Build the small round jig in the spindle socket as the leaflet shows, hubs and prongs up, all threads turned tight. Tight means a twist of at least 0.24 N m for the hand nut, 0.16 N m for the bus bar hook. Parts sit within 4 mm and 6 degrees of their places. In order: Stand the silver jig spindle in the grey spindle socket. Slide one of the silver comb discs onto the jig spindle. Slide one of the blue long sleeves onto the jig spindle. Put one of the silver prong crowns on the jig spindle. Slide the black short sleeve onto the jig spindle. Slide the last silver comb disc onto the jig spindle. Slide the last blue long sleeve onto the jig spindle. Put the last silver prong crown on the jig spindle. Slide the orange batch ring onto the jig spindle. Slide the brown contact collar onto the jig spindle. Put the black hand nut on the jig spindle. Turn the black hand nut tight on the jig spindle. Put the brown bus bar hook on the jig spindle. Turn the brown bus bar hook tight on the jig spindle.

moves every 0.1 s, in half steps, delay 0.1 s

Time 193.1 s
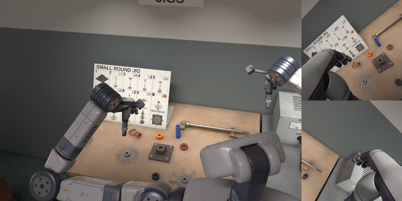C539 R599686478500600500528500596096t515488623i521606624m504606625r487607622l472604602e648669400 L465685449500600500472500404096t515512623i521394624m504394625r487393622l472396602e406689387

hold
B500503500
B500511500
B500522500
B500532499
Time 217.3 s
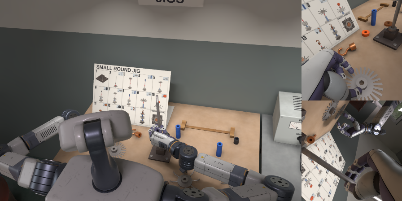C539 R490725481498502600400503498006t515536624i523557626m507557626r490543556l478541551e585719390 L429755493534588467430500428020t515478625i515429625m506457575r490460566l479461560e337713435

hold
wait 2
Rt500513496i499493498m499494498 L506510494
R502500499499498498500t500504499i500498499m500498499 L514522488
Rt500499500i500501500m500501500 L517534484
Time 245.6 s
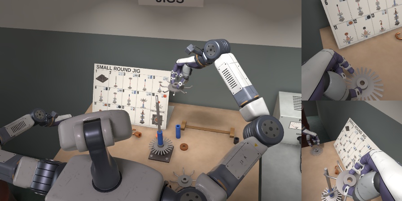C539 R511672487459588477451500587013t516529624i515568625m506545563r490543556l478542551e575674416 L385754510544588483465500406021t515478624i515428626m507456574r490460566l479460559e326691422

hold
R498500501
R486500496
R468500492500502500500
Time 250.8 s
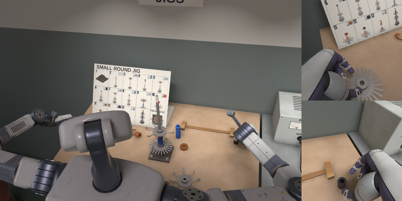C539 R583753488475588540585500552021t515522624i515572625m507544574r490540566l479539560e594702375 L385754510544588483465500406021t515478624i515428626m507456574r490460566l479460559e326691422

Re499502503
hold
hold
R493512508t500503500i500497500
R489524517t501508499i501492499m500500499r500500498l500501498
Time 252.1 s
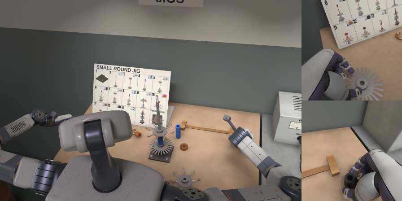C539 R580763492476588540585500552018t515524624i515570625m506544574r490540566l478539560e592708380 L385754510544588483465500406021t515478624i515428626m507456574r490460566l478460559e326691422

Rt500505500i500496500 L510512497
R501500502500498500500 L517524493
Ri500496500 L521534493
R500500500500500500500t500504500i500495500 L518538495
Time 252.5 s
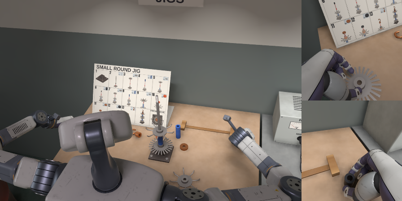C539 R580763493475588540585500553012t515528624i516566625m506544574r490540566l478539560e592708381 L388759509544588483465500406021t515478624i515428626m507456574r490460566l479460559e326693423

L510536497
Rt500504500i500495500 L504530498
Rt500503499i500496499r500500499 L502516499
Rt501508497i501492497m500500498r500500497l501500498
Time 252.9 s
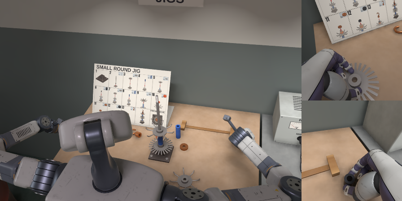C539 R580763493476588540585500552009t515529625i515564626m506544574r490540566l478539560e592708380 L389765509544588483465500406021t515478624i515428626m507456574r490460566l479460559e327696424

Rt501513496i502487495m500500497 L500500500
R500498500t501514496m500500497r500500497l501500497
R500490500m500500497r500500497
R500476500m500500497l501500498
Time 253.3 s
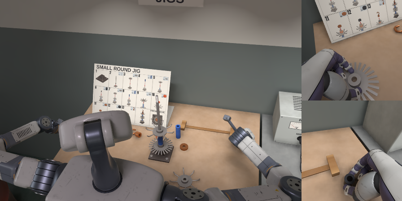C539 R580763493475588540585500552008t515530624i516562625m507544571r490540562l479540557e592708380 L389765509544588483465500406021t515478624i515428626m507456574r490460566l479460559e327696424

R496448500m500500497r500500497l500500498
R488422499500498500500
R460408497500484500500m500500497r500500497l500500498e509464495
R433404493500468500500e509460495
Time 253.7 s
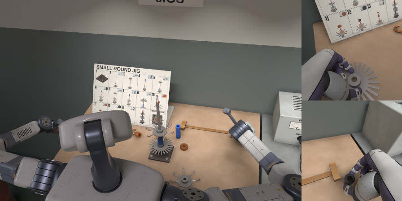C539 R576748492474588539583500556008t515530624i516562625m507544568r491540560l479540554e593703380 L389765509544588483465500406021t515478624i515428626m507456574r490460566l479460559e327696424

R417406493500460500500m500500497r499501498l500501498e506466499
R412408493500460500500e502472508
R409408492500458500500m500500497r500501498l500501498e500468516
R409408492498458501500
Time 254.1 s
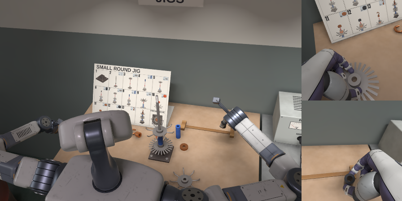C539 R558728490464588530563499578008t515530624i516562625m507544564r490541557l478541552e594696381 L389765509544588483465500406021t515478624i515428626m507456574r490460566l479460559e327696424

R409408492498458501500
R410408494500460500500m500501499r499502499l500501499
R408410493500460500500
R408410493500458500500
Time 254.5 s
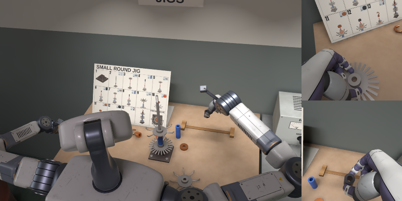C539 R538709488457589518538500593008t515530624i515562625m507545562r490542556l478542551e592690388 L389765509544588483465500406021t515478624i515428626m507456574r490460566l479460559e327696424

R410410494501458502500
R410408494499460503500
R410410494498460501500e467456561
R410410494500460500500
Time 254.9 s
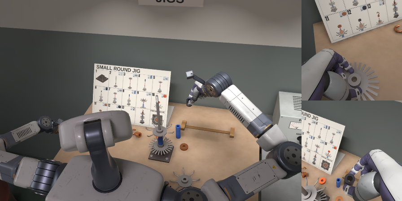C539 R519690486454589504508500600008t515530624i515562625m507545562r490543556l478542551e587683400 L389765509544588483465500406021t515478624i515428626m507456574r490460566l479460559e327696424

R412412493500462500500
R420420495500466500500
R441440496500474500500
R462464498500484500500
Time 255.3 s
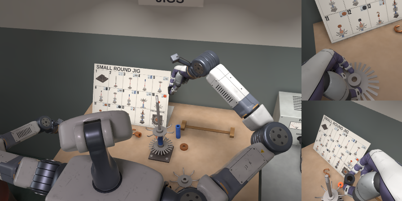C539 R502673484455589492484500599008t515530624i515562625m507545562r490543556l478542551e578674412 L389765509544588483465500406021t515478624i515428626m507456574r490460566l479460559e327696424

R483482498501492502500
hold
hold
hold
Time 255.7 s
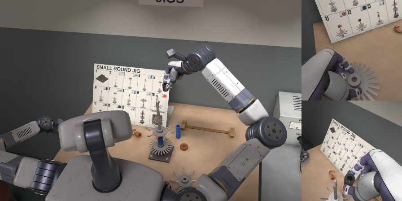C539 R500671484454589491480500598008t515530624i515562625m507545562r490543556l478542551e576674414 L389765509544588483465500406021t515478624i515428626m507456574r490460566l479460559e327696424

hold
R486502499 Lt500495500i500506500
R470504496497500499500
R458508493 Lt500495500i500506500
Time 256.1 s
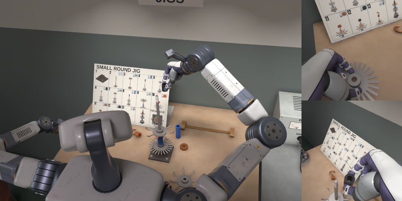C539 R497672484454588491480500598008t515530624i515562625m507545562r490543556l478542551e575673415 L389765509544588483465500406015t515475624i515432626m507456574r490460566l479460559e327696424

R455512492 Lt500496500i500504500
R470520496 Lt500496499i500506498
R487526498 Lt500491498i501511497m500500497r500500497l500500498
R500528500 Lt501486496i502515495
